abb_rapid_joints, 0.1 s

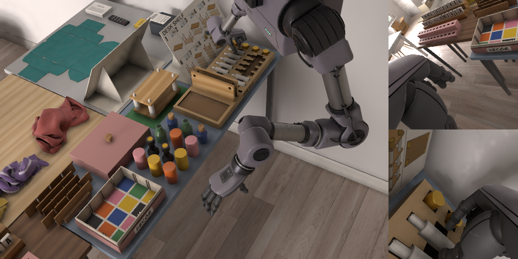R joints -34 35 54 29 -66 126, -124 -621 62, -21 23 -95, -83 -56 5, 14, tips 15 26 125, 22 67 125, 5 44 74, -11 40 66, -27 38 60. L joints -22 12 136 8 -80 0, 333 300 322, -6 7 -100, -99 13 7, 96, tips 15 12 123, 26 -105 124, 5 -106 125, -16 -106 122, -40 -102 103. Torso joints 726. Base. Camera 564 931 1377, -17 -65 -75, -93 35 -9
T_ROB_R: MoveAbsJ [-34.2,34.9,54.0,28.6,-66.0,126.0], vmax, fine, tool0;
T_ROB_R: g_MoveTo 14.5;
T_ROB_R: Set_thumb [15.1,25.6,124.6];
T_ROB_R: Set_index [22.2,66.6,125.4];
T_ROB_R: Set_middle [5.0,43.6,74.1];
T_ROB_R: Set_ring [-11.3,40.2,65.7];
T_ROB_R: Set_little [-27.1,37.8,59.9];
T_ROB_L: MoveAbsJ [-21.8,12.2,136.1,8.2,-80.4,0.4], vmax, fine, tool0;
T_ROB_L: g_MoveTo 96.0;
T_ROB_L: Set_thumb [15.0,12.0,123.1];
T_ROB_L: Set_index [25.9,-105.4,124.4];
T_ROB_L: Set_middle [5.0,-106.2,125.3];
T_ROB_L: Set_ring [-16.1,-106.3,121.7];
T_ROB_L: Set_little [-39.7,-102.0,103.2];
Set_torso [725.8];
Set_base [0.0,0.0,0.0];

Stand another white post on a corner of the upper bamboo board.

T_ROB_R: MoveAbsJ [-33.0,34.3,52.2,27.7,-65.1,125.7], vmax, fine, tool0;
T_ROB_R: g_MoveTo 14.2;
T_ROB_R: Set_thumb [15.2,25.6,124.7];
T_ROB_R: Set_index [22.8,66.7,125.4];
T_ROB_R: Set_middle [5.0,43.6,73.5];
T_ROB_R: Set_ring [-11.3,40.2,65.6];
T_ROB_R: Set_little [-27.1,37.8,60.1];
T_ROB_L: Set_thumb [15.0,11.9,123.1];
Set_base [-0.1,-0.1,0.0];
